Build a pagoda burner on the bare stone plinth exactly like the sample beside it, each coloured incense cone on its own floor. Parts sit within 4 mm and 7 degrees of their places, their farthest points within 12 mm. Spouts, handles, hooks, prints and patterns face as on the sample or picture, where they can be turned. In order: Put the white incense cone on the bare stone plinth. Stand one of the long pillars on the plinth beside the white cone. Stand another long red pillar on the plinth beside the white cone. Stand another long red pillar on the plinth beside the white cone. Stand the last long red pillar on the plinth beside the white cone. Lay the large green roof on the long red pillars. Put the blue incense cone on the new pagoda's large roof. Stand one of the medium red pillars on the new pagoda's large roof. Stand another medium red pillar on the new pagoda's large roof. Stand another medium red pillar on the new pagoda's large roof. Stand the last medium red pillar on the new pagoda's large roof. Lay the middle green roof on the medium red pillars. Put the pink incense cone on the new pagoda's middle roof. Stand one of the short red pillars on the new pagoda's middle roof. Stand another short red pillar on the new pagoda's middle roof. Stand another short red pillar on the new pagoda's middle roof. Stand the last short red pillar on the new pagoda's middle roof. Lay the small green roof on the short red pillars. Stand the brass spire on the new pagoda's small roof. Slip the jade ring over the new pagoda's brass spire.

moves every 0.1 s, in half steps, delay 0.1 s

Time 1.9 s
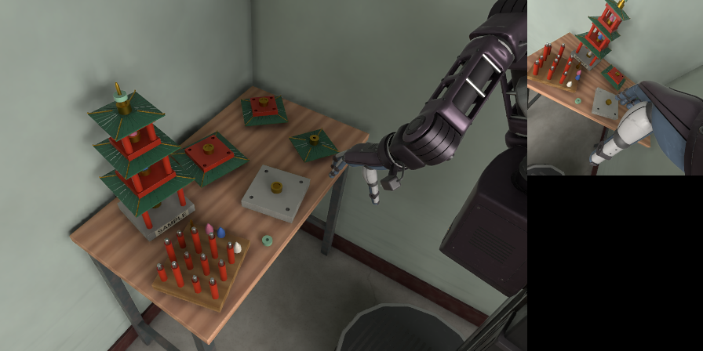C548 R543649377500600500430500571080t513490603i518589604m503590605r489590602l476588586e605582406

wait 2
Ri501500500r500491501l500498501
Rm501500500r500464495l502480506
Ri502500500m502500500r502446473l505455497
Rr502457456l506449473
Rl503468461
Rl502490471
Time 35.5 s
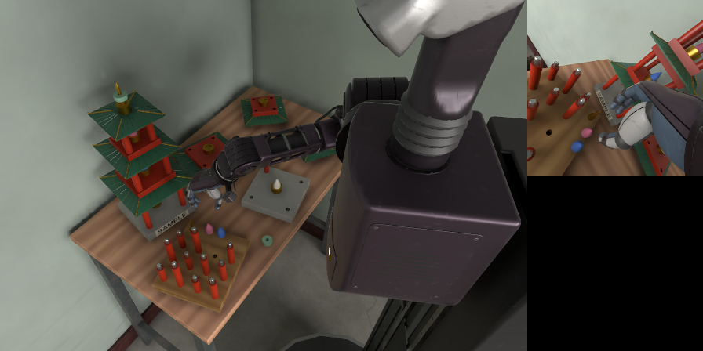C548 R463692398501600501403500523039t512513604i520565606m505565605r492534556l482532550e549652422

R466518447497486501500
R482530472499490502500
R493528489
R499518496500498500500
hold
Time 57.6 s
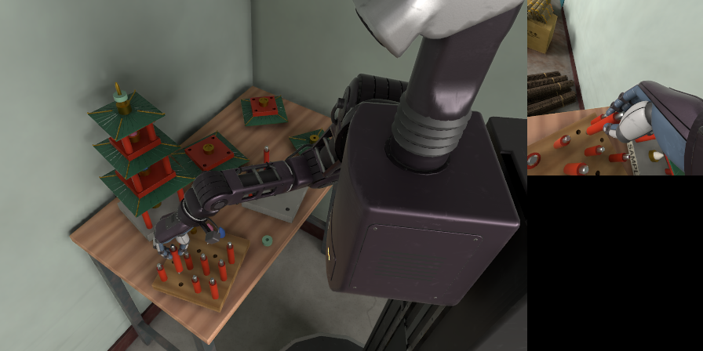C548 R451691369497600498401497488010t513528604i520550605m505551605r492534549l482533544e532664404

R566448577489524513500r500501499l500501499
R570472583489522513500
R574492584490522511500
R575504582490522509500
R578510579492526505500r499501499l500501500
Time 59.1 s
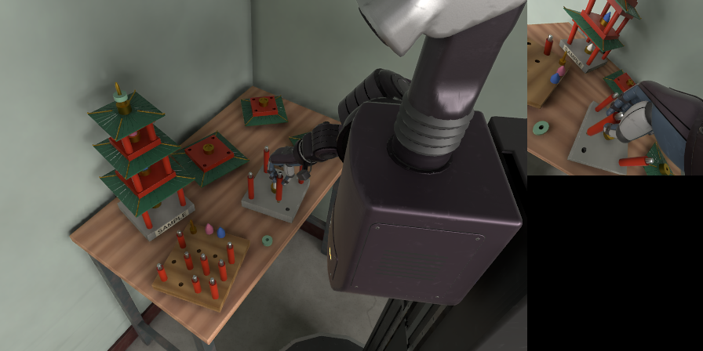C548 R511693420496600500419496559010t513528604i520550605m505551605r491536547l482535543e598639402

R522550510503516497500t499509497i499495498
R506536502
R501522498
hold
hold
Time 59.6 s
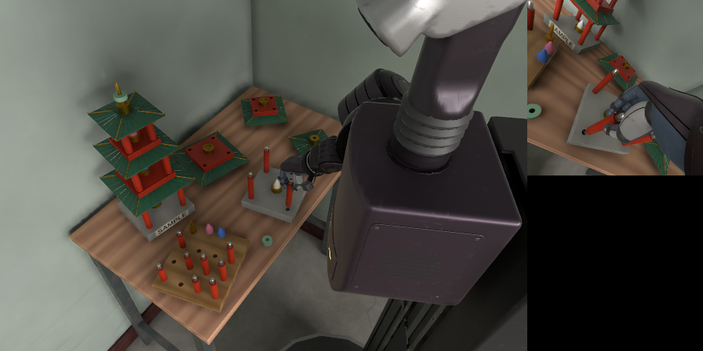C548 R517702423498600502425497566010t511528604i519550605m505551605r491536547l482535543e599643393

R496498499
hold
hold
hold
hold
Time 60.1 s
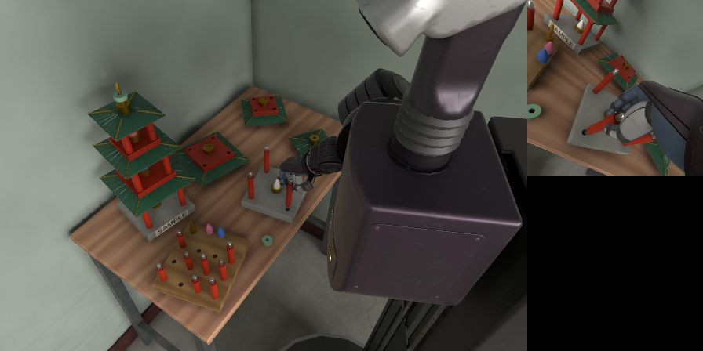C548 R516702423498600502425497566010t511528604i519550605m505551605r491536547l482535543e599643393

R496500499
hold
hold
hold
R498498495501500498500
R496500492499500496500
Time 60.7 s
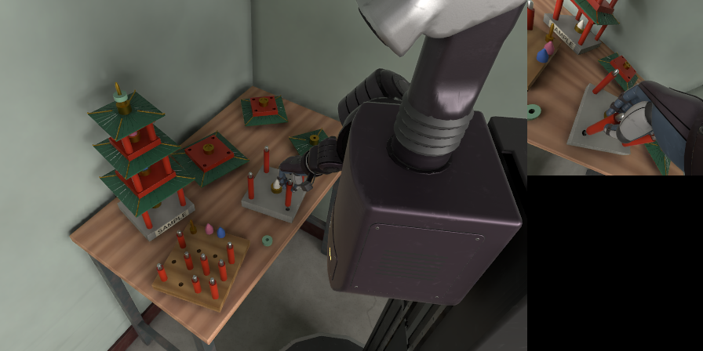C548 R516703423498600502425497566010t511528604i519550605m505551605r491536547l482535543e599643393

R494502494
R495502496t501510497
R496506499
R499510497
R499508497
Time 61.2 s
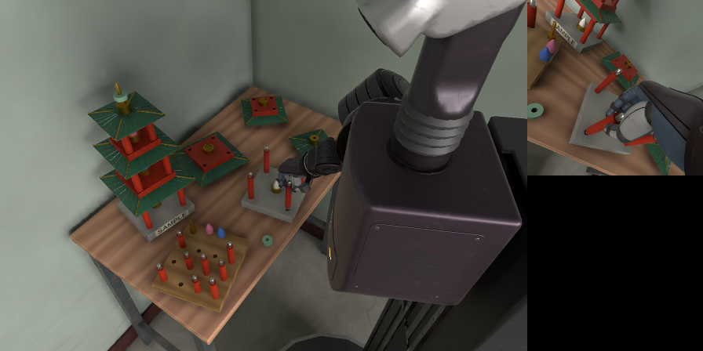C548 R516704422500600502425499566010t511528604i519550605m505551605r491536547l482535543e598644393

R498504499
hold
hold
hold
R498510499t502516494i499493497m500493497
R498520499t503520492i499491496m500491496
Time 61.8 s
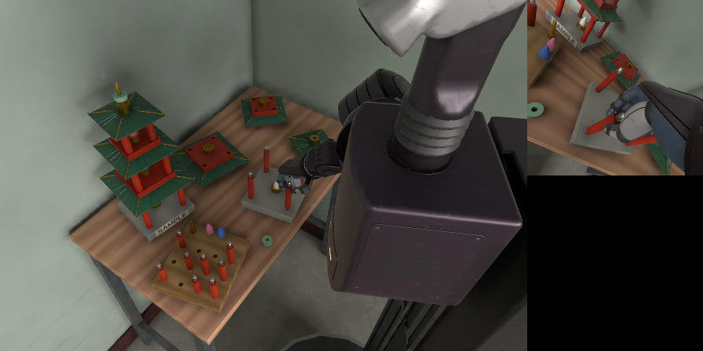C548 R516704422499600502425498566010t511528604i519550605m505551605r491536547l482535543e598644393

R499526497i499491497m500490496
R501528498
R499520497
hold
hold
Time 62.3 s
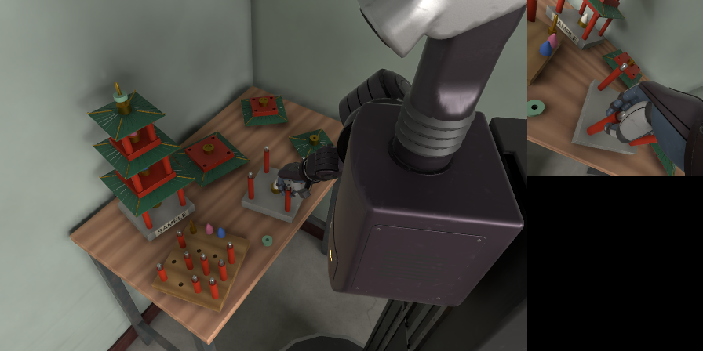C548 R516708422499600502425498566008t512529603i520549605m505551605r491536547l482535543e597646392

R501512498
R503510497
hold
hold
R501510498
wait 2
R501506498t501510497i499495498m500495498
R501500498t500499500i500499500m500499500
R501496498t500498500i500502500m500502500
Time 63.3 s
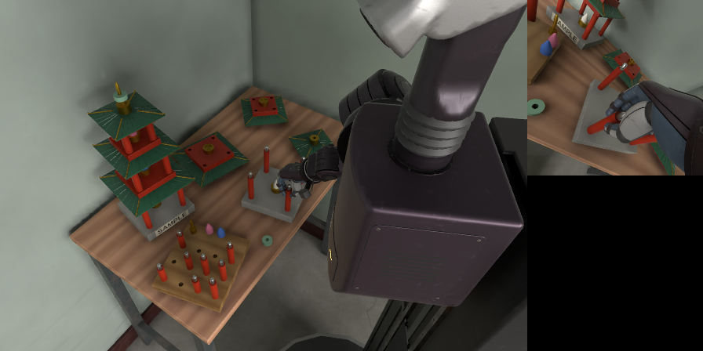C548 R516708422499600502425498566009t512529603i520549605m505552605r491536547l482535543e597646391

R499488497t500496500i500504500m500504500e505490510
R499468497t500490500i501512500m500511500r500500501l500500501
R496448499t501479501i500523500m500520500r501497503l500498504
R486432510500506500500t501482501i499518500m500516500r500498505l500499503
R472432524500512500500i499510500r500499503l501498504
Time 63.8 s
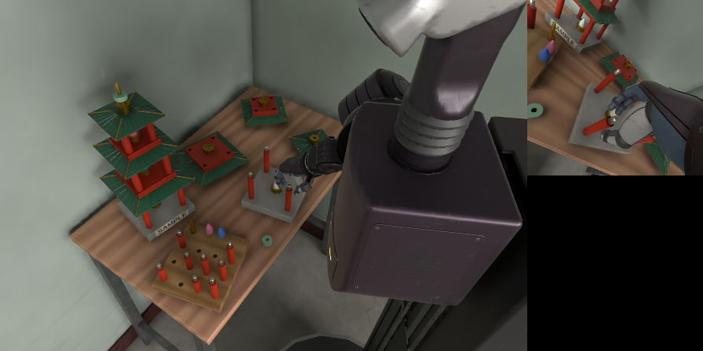C548 R516701422499600502425498567041t512513604i521567605m505567605r492534549l481534545e598643394

R451450546500516500500t500496500r500500502l500500502
R432478565500520500500r500500502
R418504579498522499500l500500501
R414518584498522499500r500500502l501500501e401542558
R416528585500522500500r500500502e401534551
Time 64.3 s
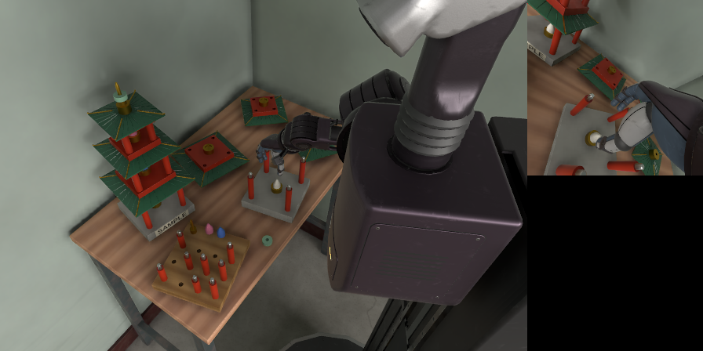C548 R502694436500600501437499577054t512506605i520572605m505572605r492534553l481534548e587648405

R421532584503522499500l500500501
R421532582500522500500r500500502
R423528577500522500500
R423522572500522500500
R422516568502520501500l501499501
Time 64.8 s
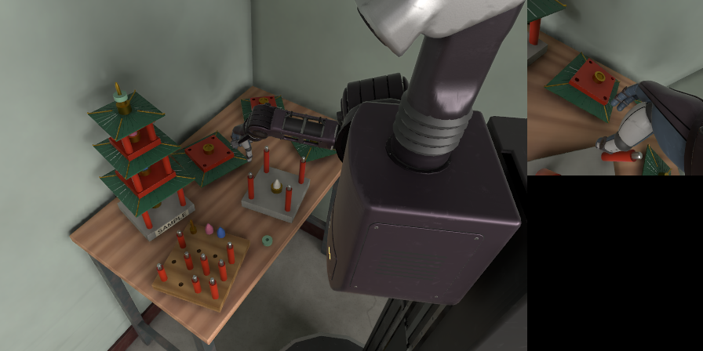C548 R483701456500600500452500588054t512506605i520572605m505572605r492533556l481533549e562656414

R422510563502518501500
R427506556500516500500
R431504550500516500500
R437508545500514500500
R444518537502514501500
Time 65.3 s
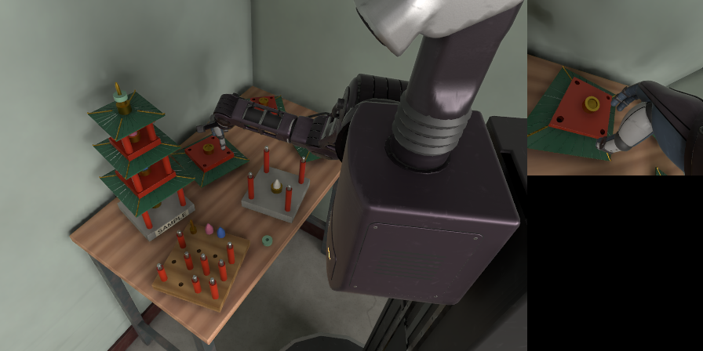C548 R465704471501600499466501594054t512506605i520572605m505572605r492533556l482533550e536656418

R456526529502512501500
R470532517502508501500
R485532507500506500500
R496526501
R499516497
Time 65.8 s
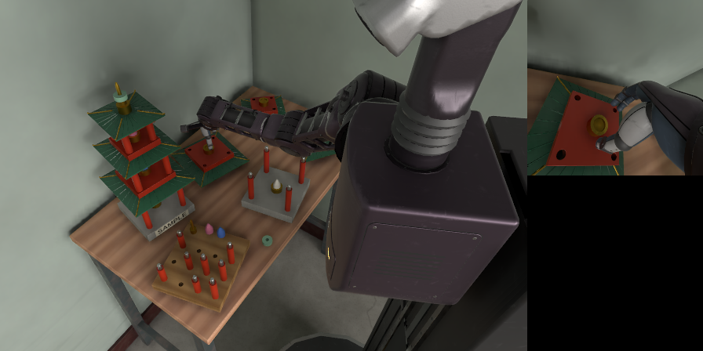C548 R457710477501600499474501597054t512506605i520572605m505572605r492533556l482533550e519652417

hold
R501502496
hold
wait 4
R503496499
hold
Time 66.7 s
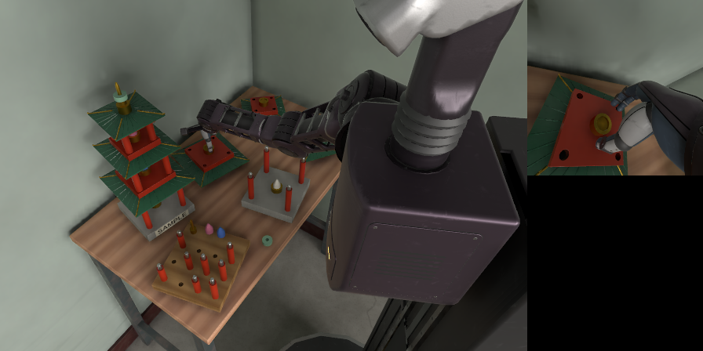C548 R457712477501600499474501597054t512506605i520572605m505572605r492533556l482533550e517652417

hold
hold
R499512496502500501500t500506500i500494500m500494500
R498526493t500512500i500488500m500488500
R496532492502500501500i500488500m500488500
R498528495t500511500i500488500m500488500
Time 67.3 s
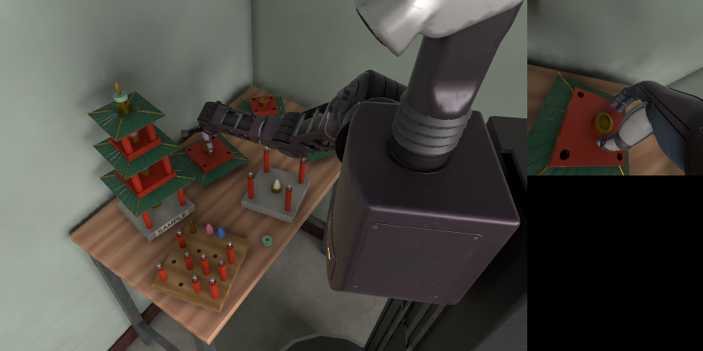C548 R457714477500600500474500597043t512511605i520567605m505567605r492533556l482533550e517652416

R501520498t500509500i500495500m500495500
R501512498t500499500i500499500m500499500
Rt501511497i499496498m500496498r500500499l500500499
R501502498t502522493i498489497m500490496r500500497l500500498
Rt503530489i498485496m500486495l501500498
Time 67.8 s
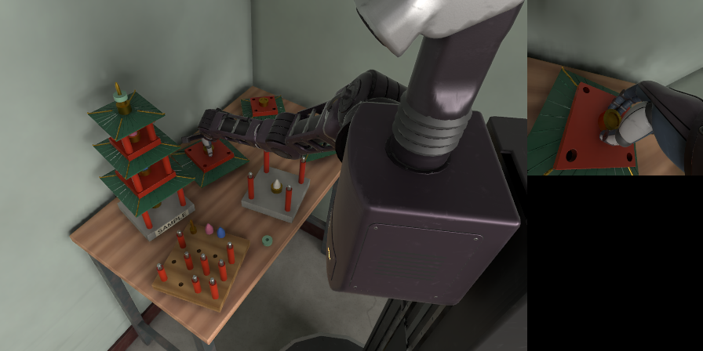C548 R456719477500600500474500597029t512517605i520559605m505559605r492533556l482533550e513651415

Rl501500498
Rt504529490i498484496m499485495r500500498l501500498
Rr500500498
R501494498i498484495r500500498l500500498
R501488496
R501474496500498500500t504529489m501487495r500500498l500500498
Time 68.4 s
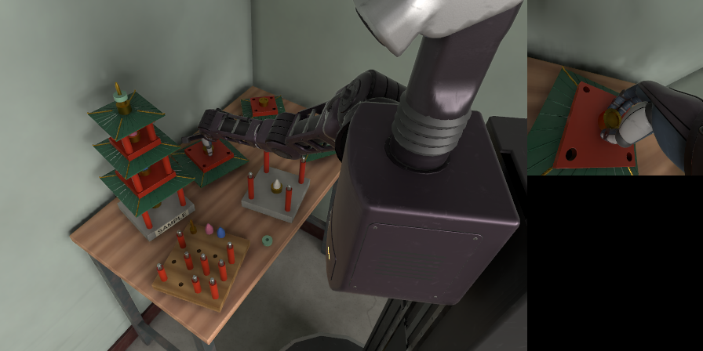C548 R456719477500600500474500597026t512519604i520558605m504557605r492533551l483533546e514651415

R503458497502494501500
R505442498502490501500
R508434495502486501500t503529489r500501498l500501499
R513426492500480500500
R521422488502476501500e566492530
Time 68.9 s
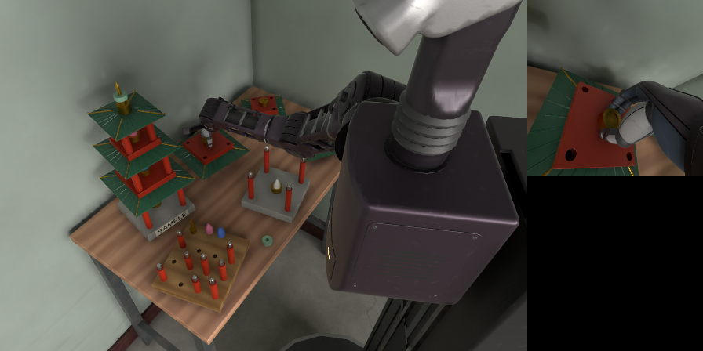C548 R457708476500600501467499594026t513519604i521558605m506557605r492534549l482533544e521653417

R529422485502474501500e573488533
R537424479502472501500e580484531
R547428476502470501500e585480529
R555430471502468501500r500501499l500501499
R565436466500472500500
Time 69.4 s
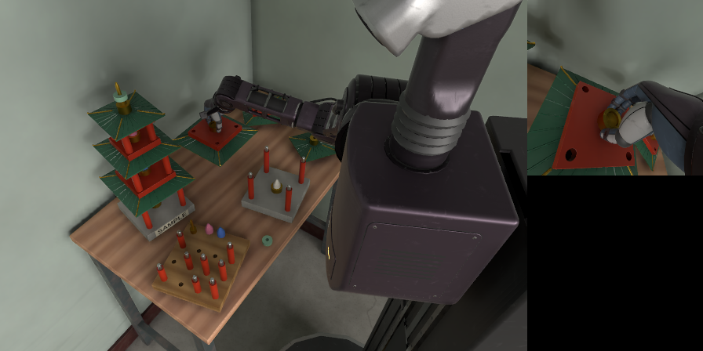C548 R465690472499600503446497584026t513519604i521558605m506557605r492534548l482534544e539651424

R577442462500474500500
R587456459500482500500
R595470455500488500500r499501499
R596486445499494497500
R594494434497500497500e594498451
